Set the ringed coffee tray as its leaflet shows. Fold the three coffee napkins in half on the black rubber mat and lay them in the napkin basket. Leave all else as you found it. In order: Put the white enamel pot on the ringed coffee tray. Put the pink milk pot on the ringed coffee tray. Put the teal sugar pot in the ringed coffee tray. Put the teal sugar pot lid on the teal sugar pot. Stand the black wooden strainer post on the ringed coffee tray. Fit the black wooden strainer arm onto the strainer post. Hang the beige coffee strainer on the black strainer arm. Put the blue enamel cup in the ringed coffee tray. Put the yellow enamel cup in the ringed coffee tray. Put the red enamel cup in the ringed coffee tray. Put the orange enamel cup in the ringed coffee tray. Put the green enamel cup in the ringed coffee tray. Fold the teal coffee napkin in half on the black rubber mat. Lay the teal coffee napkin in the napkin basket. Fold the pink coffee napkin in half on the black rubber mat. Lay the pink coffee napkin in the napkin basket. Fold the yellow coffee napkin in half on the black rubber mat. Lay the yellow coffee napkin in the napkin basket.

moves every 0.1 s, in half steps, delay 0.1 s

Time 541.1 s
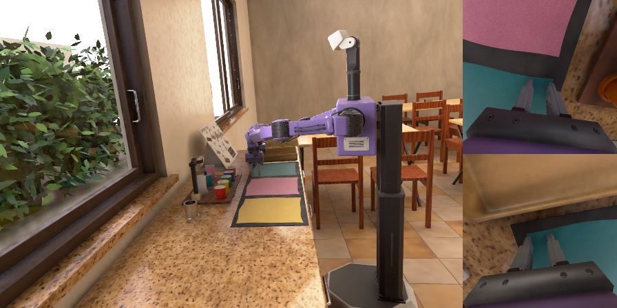C514 R530638731500600500599500483029e611587752 L520639680500600500402500517029e549565603

R499506502
R499506502498502499494 L500508500500500500495
hold
R499508502500500500500
hold
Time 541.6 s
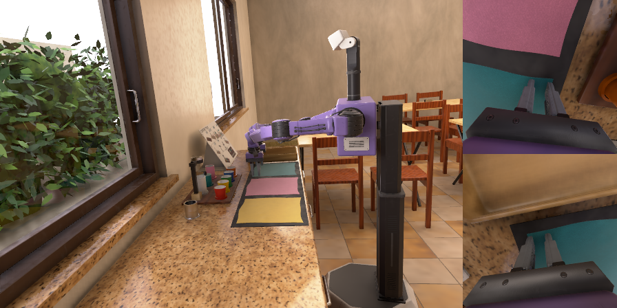C514 R530638731500600500598500483023e611587752 L520639680500600500402499517024e549565603

R499508502500500500495 L497508500500500500494
hold
hold
hold
R499506502500500500494 L497508500500500500495
hold
